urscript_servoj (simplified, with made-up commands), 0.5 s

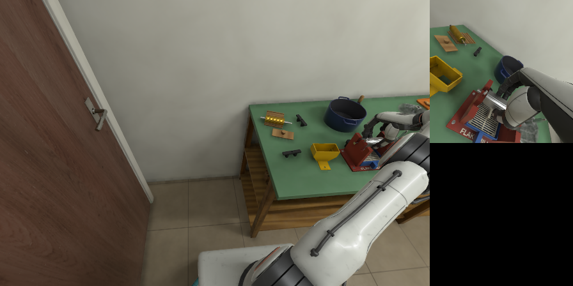R joints 59 59 47 18 70 -94, 565 -604 102, 0 1 -100, 100 0 0, 33, tips 22 40 176, 34 94 178, 9 94 177, -14 61 80, -31 59 72. Torso joints 502. Base. Head -5 48. Camera 20 147 767, 67 -6 -74, -9 -100 0
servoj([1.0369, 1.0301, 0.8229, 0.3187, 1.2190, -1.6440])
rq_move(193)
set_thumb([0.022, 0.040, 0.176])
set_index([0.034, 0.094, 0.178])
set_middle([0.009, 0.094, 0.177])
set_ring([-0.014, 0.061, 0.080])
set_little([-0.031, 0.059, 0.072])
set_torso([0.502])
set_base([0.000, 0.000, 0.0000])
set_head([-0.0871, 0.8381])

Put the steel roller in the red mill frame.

servoj([1.0370, 1.0318, 0.8225, 0.3182, 1.2195, -1.6439])
rq_move(174)
set_thumb([0.022, 0.033, 0.177])
set_index([0.034, 0.100, 0.178])
set_middle([0.009, 0.100, 0.177])
set_ring([-0.014, 0.060, 0.082])
set_little([-0.030, 0.058, 0.074])
